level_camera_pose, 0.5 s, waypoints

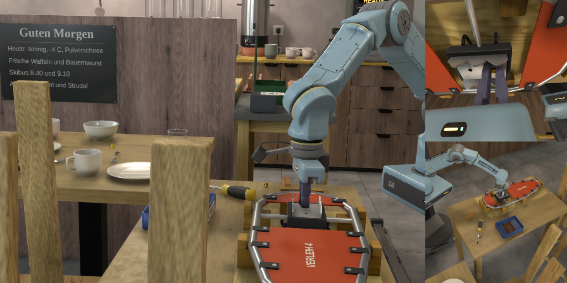R 187 370 1177, -1 100 0, -4 0 100, 9. Base. Camera 445, 0 21 98, 100 -2 0
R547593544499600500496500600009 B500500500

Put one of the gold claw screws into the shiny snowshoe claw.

R548593545499600500588501548000
